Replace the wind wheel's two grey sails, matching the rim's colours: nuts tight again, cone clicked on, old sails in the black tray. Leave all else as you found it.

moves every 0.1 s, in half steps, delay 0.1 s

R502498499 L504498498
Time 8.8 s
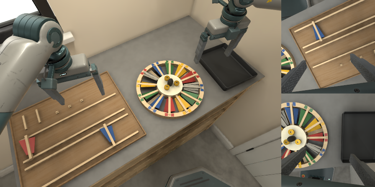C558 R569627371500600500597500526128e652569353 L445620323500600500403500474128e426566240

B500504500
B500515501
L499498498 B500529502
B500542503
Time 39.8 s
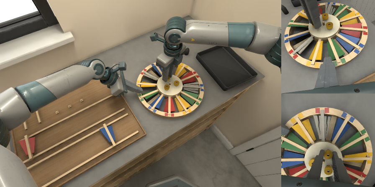C558 R526657368500600500556500583025e608586344 L495661353560579514523500403000e408581277

hold
R500500500500498500500
hold
R500500500500500500510
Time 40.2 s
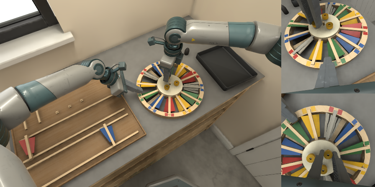C558 R526657368500600500545500589025e607585344 L495661353560579514523500403000e408580277

R500500500500500500508
hold
R501498497
hold
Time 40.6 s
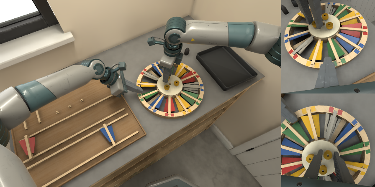C558 R526657368500600500545500589033e607586344 L495661353560579514523500403000e408580277

R501492497
R502488499500508500500
R500488500500548500500
R502494499500594500500
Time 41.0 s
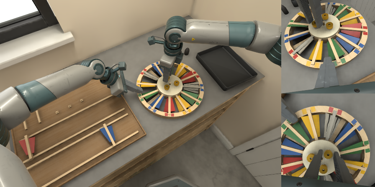C558 R526656368500600500553500585033e607585344 L495661353560579514523500403000e408580277

R501498497500626500500
R501500497500636500500
R499498498500640500500
R500498500500640500500e496494500
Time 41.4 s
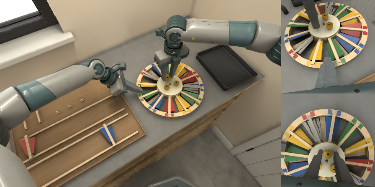C558 R526656368500600500595500533033e607585344 L495661353560579514523500403000e408580277

R500498500501640502500
R502500499501640502500
R501500497500640500500
R502500499500640500500
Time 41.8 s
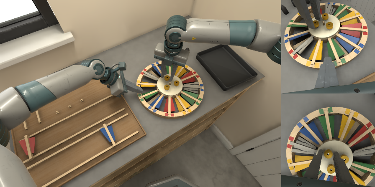C558 R526656368500600500587500450033e608584344 L495661353560579514523500403000e408580277

R499498498500640500500
R502498499500640500500
R502498499501640502500
R502498499501640502500e500496500
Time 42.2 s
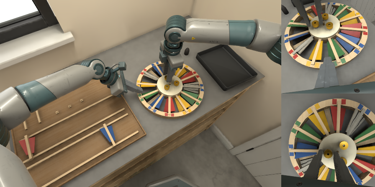C558 R526656368500600500519500402033e607584344 L495661353560579514523500403000e408580277

R502500499501640502500
R499498498500640500500
R499500498500640500500
R499498498500640500500e496496500
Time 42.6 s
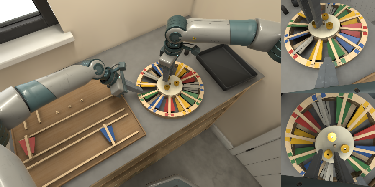C558 R526656368500600500430500428033e607583344 L495661353560579514523500403000e408580277

R502498499500640500500
R502498499500640500500
R502498499500642500500
R502500499500634500500
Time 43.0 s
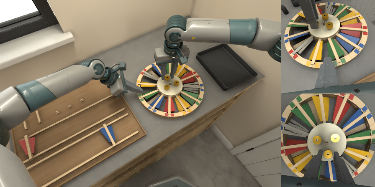C558 R526656368500600500400500495033e607582343 L495661353560579514523500403000e408580277

R500504500500594500500
R502510499e494502501
hold
R501504497500502500468
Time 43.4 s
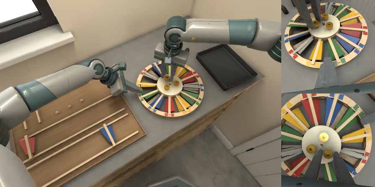C558 R526657368500600500411500545033e607582343 L495661353560579514523500403000e408580277

hold
hold
hold
R499500498500492500500
R499500498500452500500
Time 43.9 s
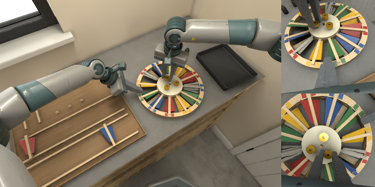C558 R526657368500600500411500546025e607582343 L495661353560579514523500403000e408580277

R499500498500406500500
R499500498500374500500
R499500498500364500500
R501500497500360500500
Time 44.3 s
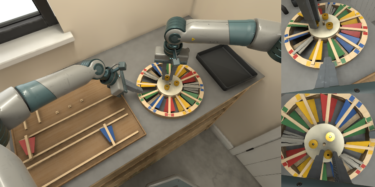C558 R526657368500600500400500503025e607583343 L495661353560579514523500403000e408580277

R501500497500360500500
R501500497500358500500e500504500
R501500497500358500500
R501500497500358500500
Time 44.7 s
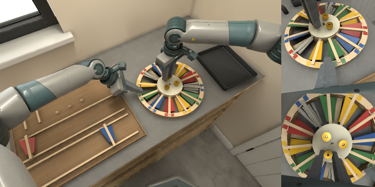C558 R526657368500600500441500420025e607583344 L495661353560579514523500403000e408580277

R502500499500360500500
R502500499500360500500
R502500499500360500500
R502500499500360500500
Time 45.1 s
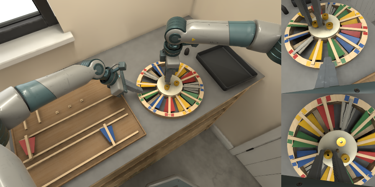C558 R526657368500600500512500401025e608584344 L495661353560579514523500403000e408580277

R502500499500360500500
R500500500500360500500
R500500500500360500500e496500500
R500500500502360499500
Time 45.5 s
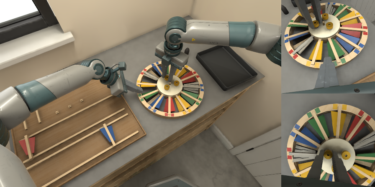C558 R526657368500600500583500444025e608585344 L495661353560579514523500403000e408580277

R500500500502360499500
R500500500500360500500
R500500500500360500500
R500500500500360500500
